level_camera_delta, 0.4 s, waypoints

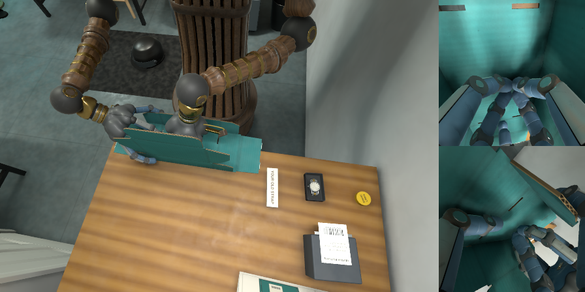R -245 692 326, 74 67 -13, 66 -75 -12, 27, tips 0 -31 177, 87 0 181, 0 15 179, -83 0 181. L -149 709 291, -23 96 -15, 56 0 -83, 8, tips 0 14 179, 12 0 178, 0 -14 179, -14 0 179. Base. Camera 1531, -3 92 39, 100 4 0

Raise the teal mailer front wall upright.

R503507500500499499529t500472508i497500498m500501500r499497496 L500513498500500500511t500510505i523499510m503500500r501501499 B500500500
